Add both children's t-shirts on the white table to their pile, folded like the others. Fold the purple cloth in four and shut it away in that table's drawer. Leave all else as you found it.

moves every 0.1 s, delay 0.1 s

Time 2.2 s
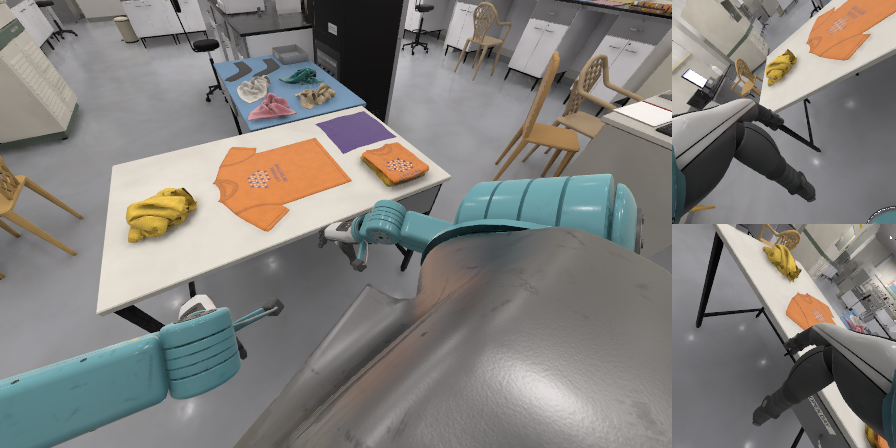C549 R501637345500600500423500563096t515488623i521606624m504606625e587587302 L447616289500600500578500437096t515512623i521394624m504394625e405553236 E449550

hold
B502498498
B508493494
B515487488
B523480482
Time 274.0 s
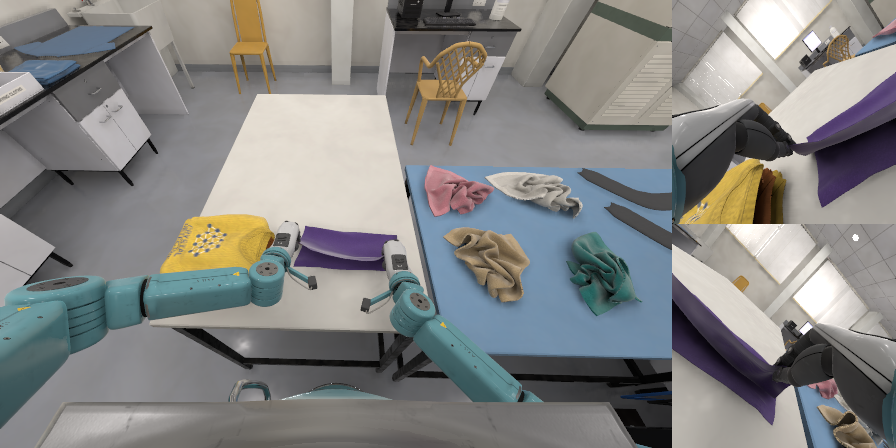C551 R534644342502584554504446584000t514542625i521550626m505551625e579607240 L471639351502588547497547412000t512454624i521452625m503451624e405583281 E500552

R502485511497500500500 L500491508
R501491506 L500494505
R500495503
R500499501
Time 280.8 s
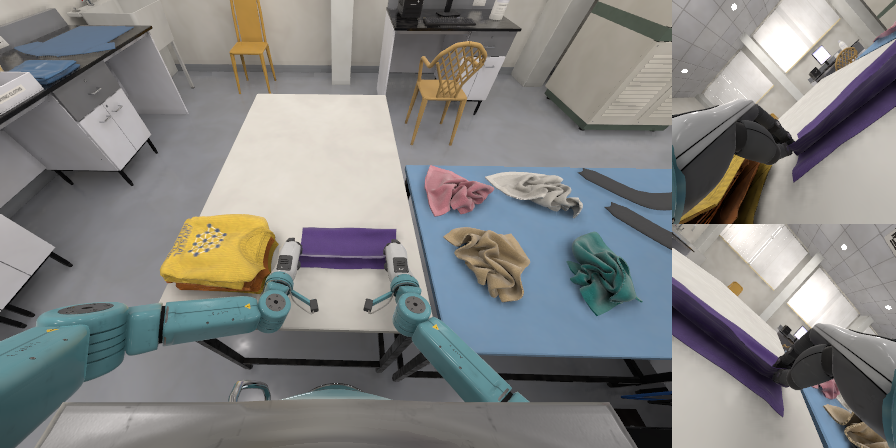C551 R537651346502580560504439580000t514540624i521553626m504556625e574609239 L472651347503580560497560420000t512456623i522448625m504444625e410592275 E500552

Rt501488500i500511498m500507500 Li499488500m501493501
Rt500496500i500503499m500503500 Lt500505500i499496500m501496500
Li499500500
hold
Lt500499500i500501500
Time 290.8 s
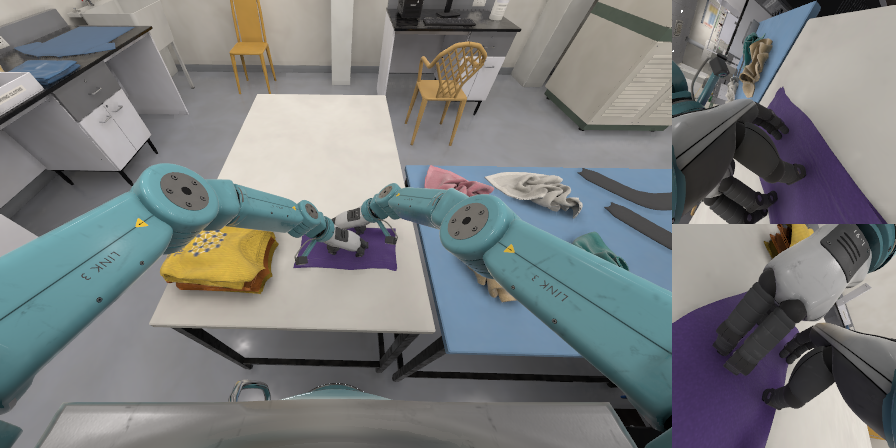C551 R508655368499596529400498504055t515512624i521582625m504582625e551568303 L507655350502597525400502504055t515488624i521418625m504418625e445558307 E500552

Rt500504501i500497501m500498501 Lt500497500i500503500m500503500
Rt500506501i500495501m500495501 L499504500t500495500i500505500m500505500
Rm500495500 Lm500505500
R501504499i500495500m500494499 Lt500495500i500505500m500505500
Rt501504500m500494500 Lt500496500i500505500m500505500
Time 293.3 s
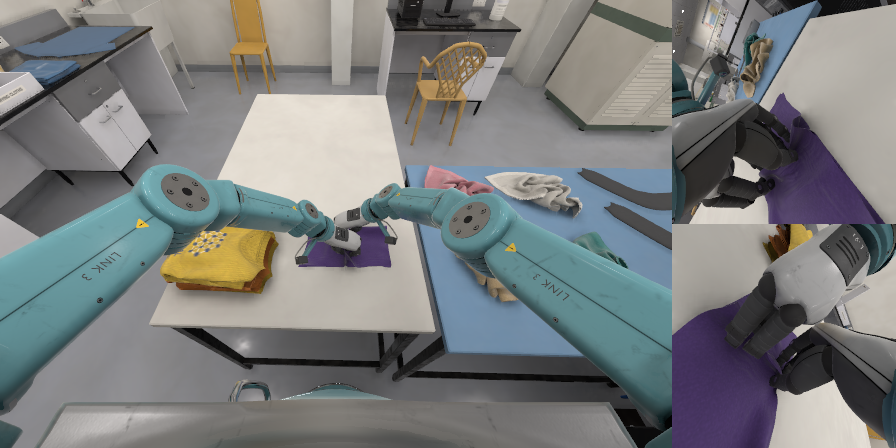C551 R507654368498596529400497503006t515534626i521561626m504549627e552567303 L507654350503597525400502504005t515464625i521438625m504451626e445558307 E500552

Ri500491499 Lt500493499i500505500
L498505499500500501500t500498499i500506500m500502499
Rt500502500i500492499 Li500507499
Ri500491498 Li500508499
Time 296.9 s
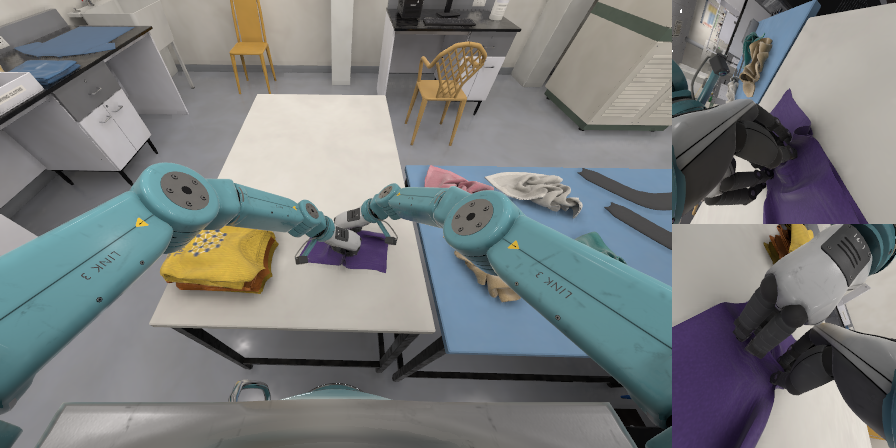C551 R507654368498596529400497503000t516536624i521550625m505546625e552566303 L507654350502597525400501504000t515461624i521446625m504450626e445558307 E500552

L496500498499500498500t500514501i503486501m501486500e490504499
L496500499499500498500t500518502i503485501m501484500e489506498
L495500500499500498500t500510501i501493500m500493499
L496500500499500498500t500503500
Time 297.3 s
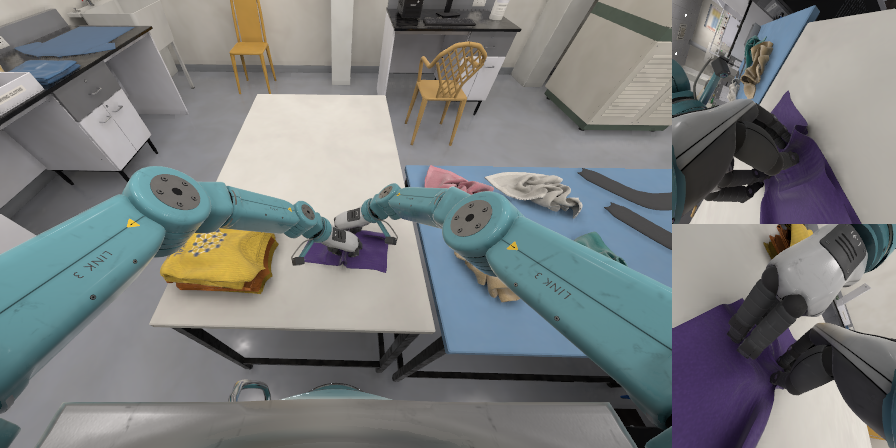C551 R508655368498596529400497503000t516536624i521550625m505546625e552567303 L505655349504597524400503504023t515472624i521433625m504435626e442559306 E500552

L496501500i500501500
L498501501500500499500
L499500501
hold
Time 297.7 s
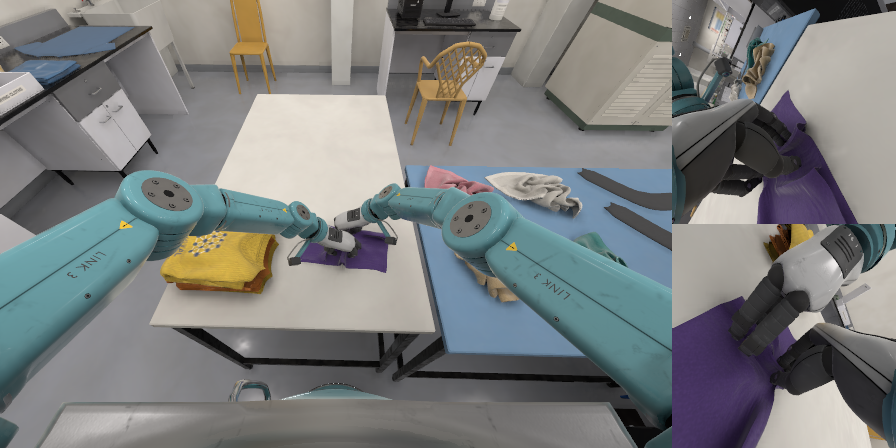C551 R508655368498596529400497503000t516536624i521550625m505546625e552567303 L504655349506597523400506504028t515475624i521432625m504432625e439561306 E500552

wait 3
L500501500
L500502501
L500503501
L501504501
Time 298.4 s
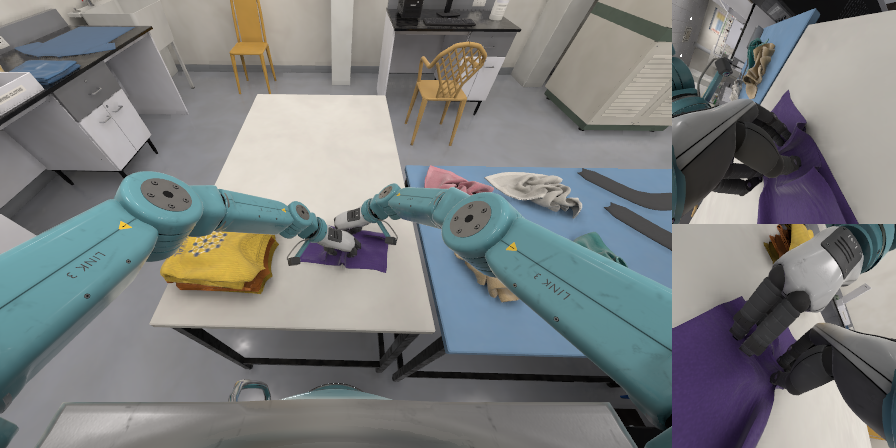C551 R508655368498596529400497503000t516536624i521550625m505546625e552567303 L504655350507597524400506504028t515475624i521432625m504432625e439561306 E500552

hold
hold
Rt504533484 L500503500
hold
hold
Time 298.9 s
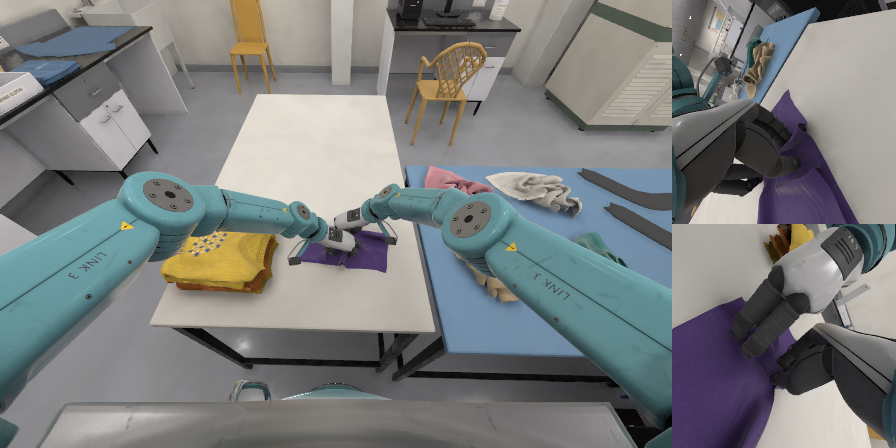C551 R508655368498596529400497503000t516536624i521550625m505546625e552567303 L504655350506597524400505504028t514475624i521432625m504432625e440561306 E500552

Lt501498500i500502500m500502500
L501503500t501496500i500504500m500504500
L502503500i500504500
L503503500i500505500m500504500
L503503500t501496500i500505500m500504500
L503503500t501496500i500505500m500504500
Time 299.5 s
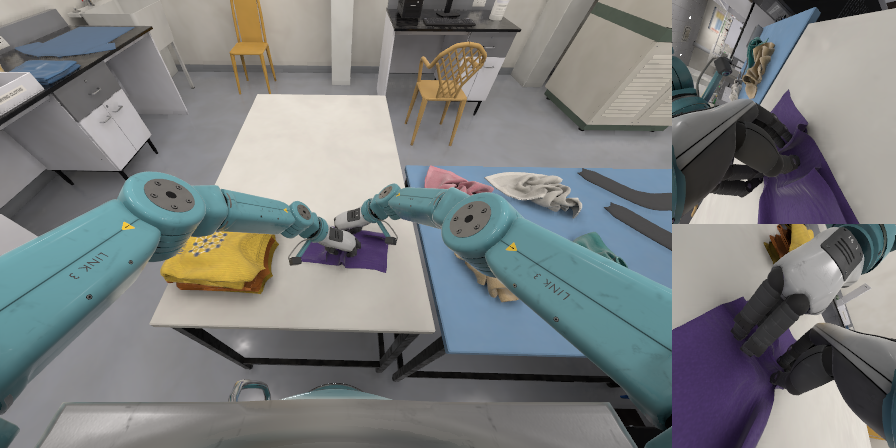C551 R508655368499596529400497503000t516536624i521550625m505546625e552567303 L504655350506597524400505504022t514473624i521436625m504436625e440561306 E500552

L503503500t501496500i500505500m500504500
L503503499t501496500i500505500m500504500
L503503499t501496500i500505500m500504500
Lt501496500i500505500m500504500
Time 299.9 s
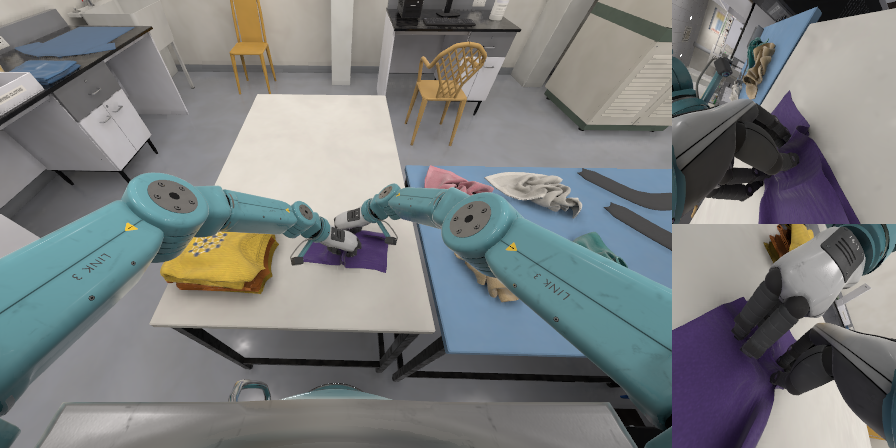C551 R508655368498596529400497503000t516536624i521550625m505546625e552567303 L506655350507597524400506504013t515469624i521442625m504440625e441561306 E500552

L502503500t500495500i500505500m500504500
L502503500t500495500i500505500m500504500
L502504500t500495500i500506499m500505500
Lt500495500i500505499m500505500
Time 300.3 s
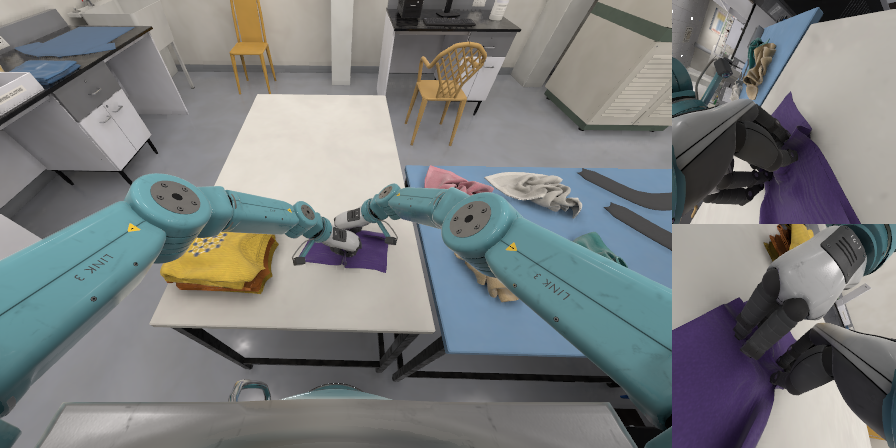C551 R508655368498596529400497503000t516536624i521550625m505546625e552567303 L507655350507597524400506504003t515464624i521448626m504445625e442561306 E500552

Lt500494500m500505500
L500503499t500498500i500501500m500506500
Lt501490497i499507498m501504498
Lt503476491i498516493m501508495
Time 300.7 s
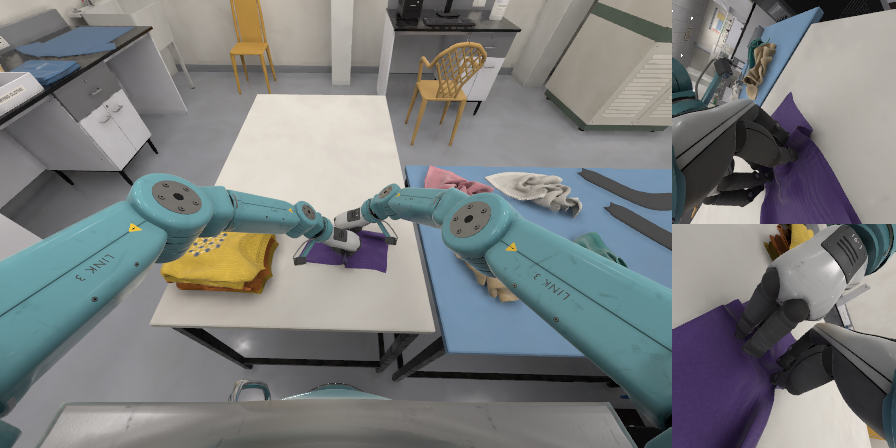C551 R508655368498596529400497503000t516536624i521550625m505546625e552567303 L507655350507597524400506504000t515464626i522449626m504449627e442561306 E500552

Lt504464483i497524488m501512492
Lt505461480i498526486m501514492
L500503500t506462481
hold
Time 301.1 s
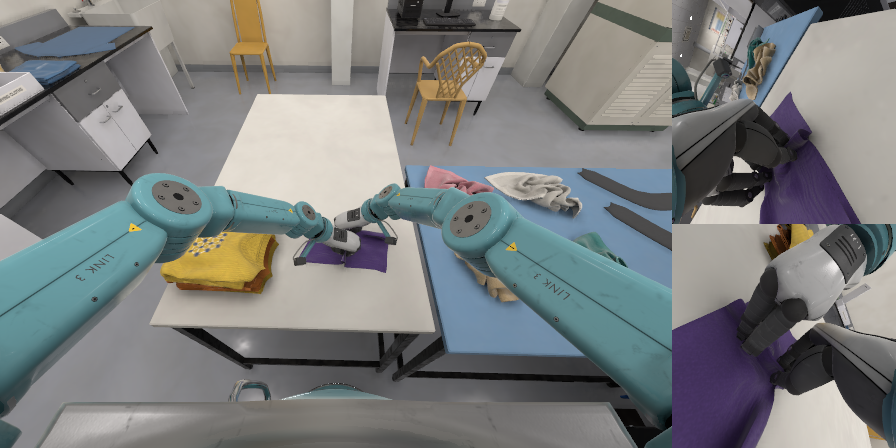C551 R508655368498596529400497503000t516536624i521550625m505546625e552567303 L507655350507597524400506504000t514463625i520450626m505449626e442561306 E500552

hold
L500500499
L500497499
L500495500
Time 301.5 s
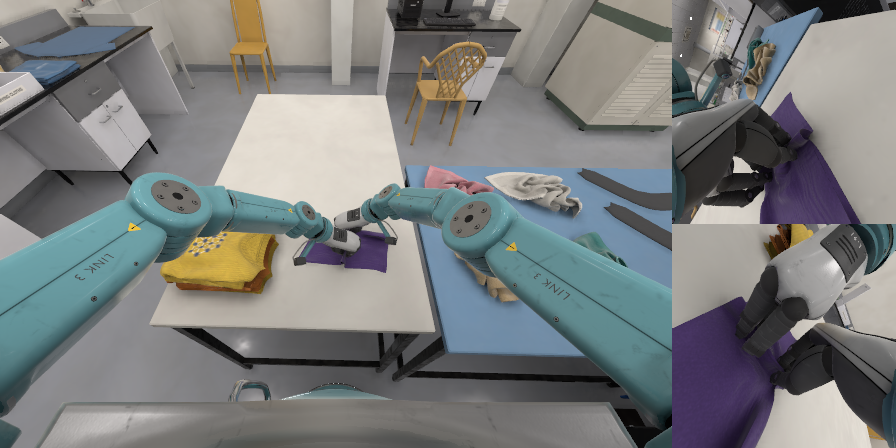C551 R508655368498596529400497503000t516536624i521550625m505546625e552567303 L507654349507597524400506505000t514463625i521450626m503449626e442561306 E500552

L500494501t504468486i498521490m502511494
L500496501t503475491i498516493m501509496
Lt502480493i499514495m500507497
hold
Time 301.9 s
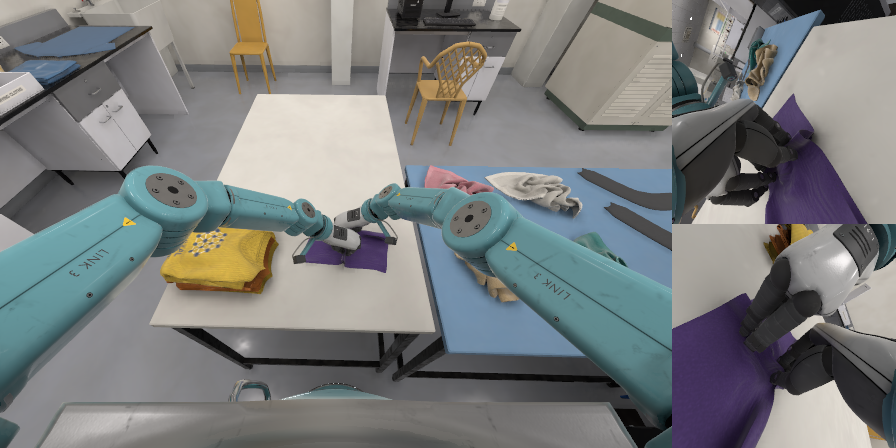C551 R508655368498596529400497503000t516536624i521550625m505546625e552567303 L507652350507597524400506504000t515463625i523450626m505449626e441559306 E500552

Lt502478492m500508496
hold
Lt502478493i494510496
Lt502487495i495504498m501501497
Lt501501498i498491500m501489499
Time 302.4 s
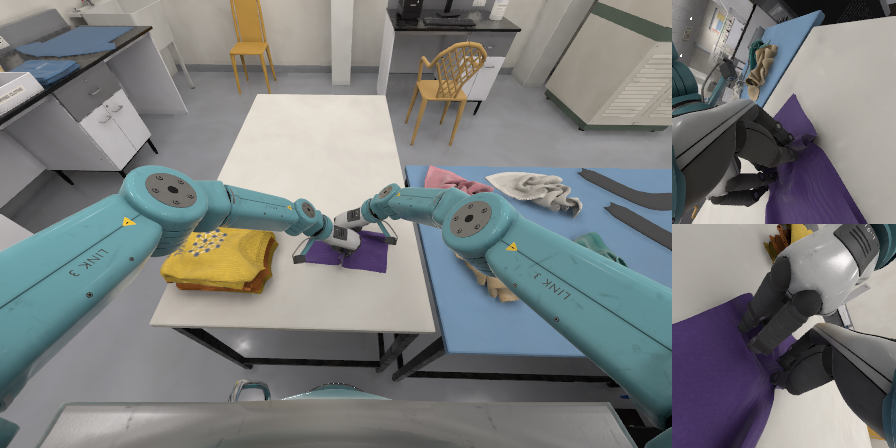C551 R508655368498596529400497503000t516536624i521550625m505546625e552567303 L507652350507597524400506504000t514464626i524452625m503449626e441559306 E500552

Lt502511499i500483501m501489498
Lt502513500i500481500m501485500
Lt501511500m500490500
Lt500504500i500495500
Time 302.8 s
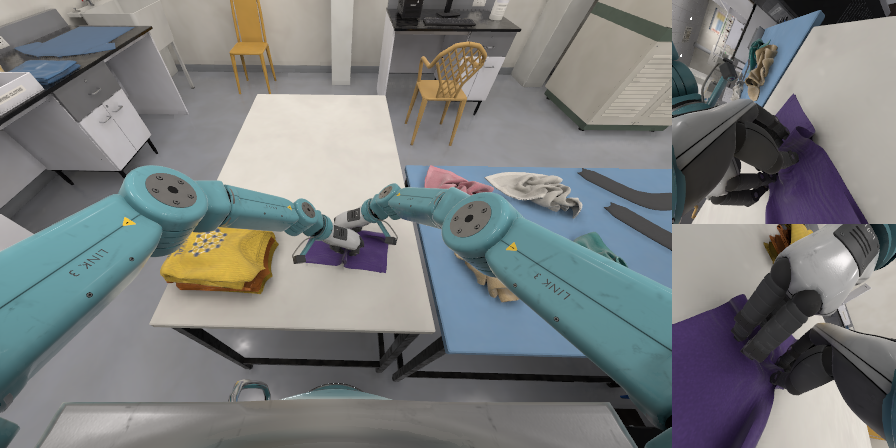C551 R508655368498596529400497503000t516536624i521550625m505546625e552567303 L507652350507597524400506504023t515473625i521434626m504435625e441559307 E500552

Li500499500
hold
hold
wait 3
L498500500
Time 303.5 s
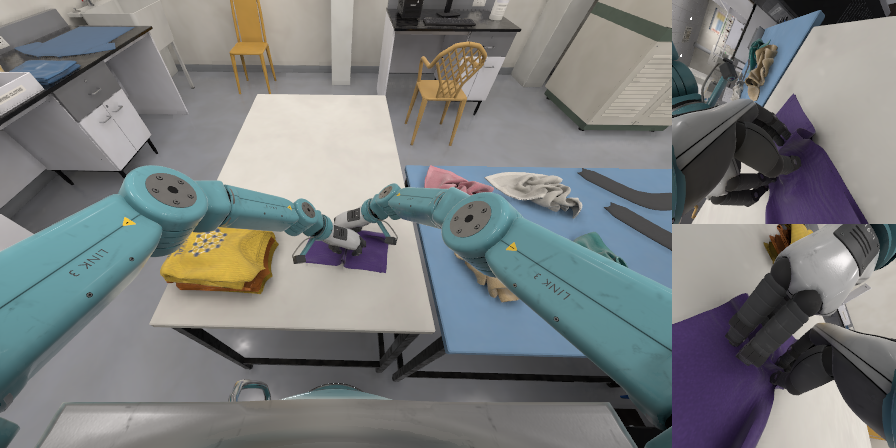C551 R508655368498596529400497503000t516536624i521550625m505546625e552567303 L507652350507597524400506504028t515475624i521432626m504431625e441559307 E500552

L496500500
L495500501
L495501501
L495501501
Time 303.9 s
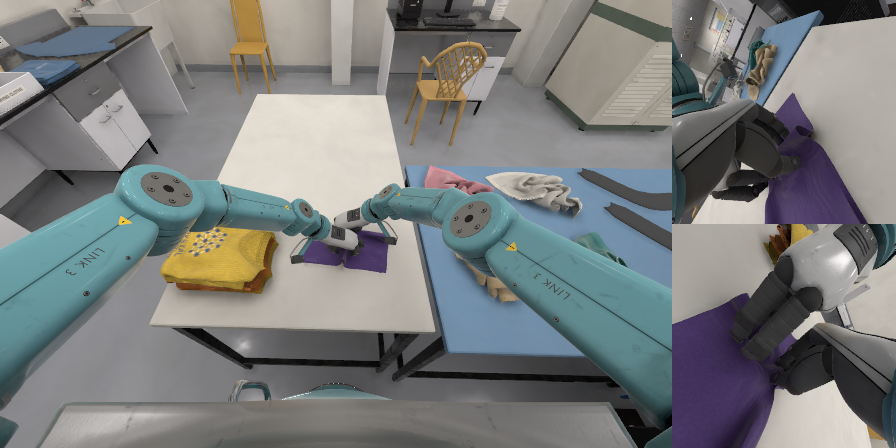C551 R508655368498596529400497503000t516536624i521550625m505546625e552567303 L506652350507597524400506504028t515475624i521432626m504431625e440559307 E500552

L496500500
L498500500
L499500501
hold
hold
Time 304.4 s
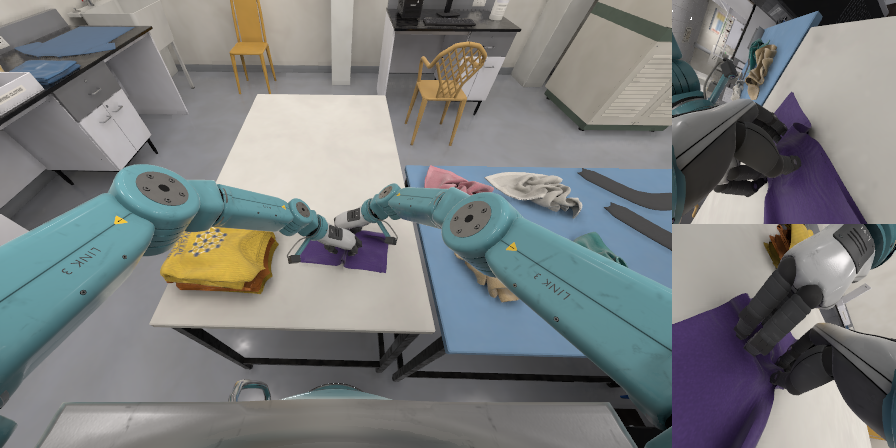C551 R508655368498596529400497503000t516536624i521550625m505546625e552567303 L504652350507597524400506505028t515475624i521432626m504431625e439559307 E500552

L500501500
L500503500
L500504500
L500504501
L500504501
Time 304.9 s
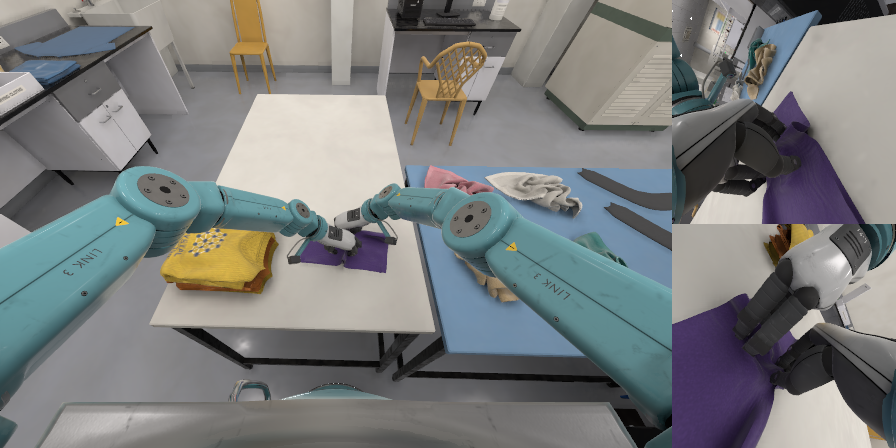C551 R508655368498596529400497503000t516536624i521550625m505546625e552567303 L504653350507597524400506504028t515475624i521432626m504431625e439559306 E500552

L500503500
L501502500
hold
hold
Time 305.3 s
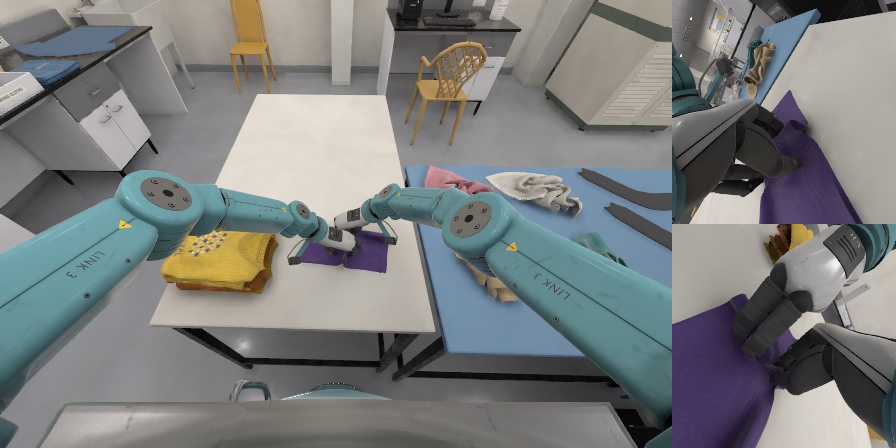C551 R508655368498596529400497503000t516536624i521550625m505546625e552567303 L504654350507597524400506504028t515475624i521432626m504431625e439560306 E500552

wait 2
L500502501
L500504501
L500504501
L500505501
